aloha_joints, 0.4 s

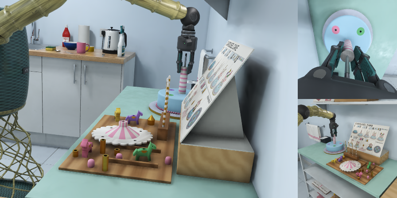R joints 127 -6 18 54 -11 -74 124, 952 -16 1037, 0 0 -100, -96 28 0, 31. Torso joints 533. Base. Camera 852 -1409 1244, -4 97 -25, 100 6 8
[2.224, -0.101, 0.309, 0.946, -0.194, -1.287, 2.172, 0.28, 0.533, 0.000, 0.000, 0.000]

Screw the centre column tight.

[2.238, -0.136, 0.233, 0.953, -0.103, -1.271, 2.559, 0.00, 0.533, 0.000, 0.000, 0.000]
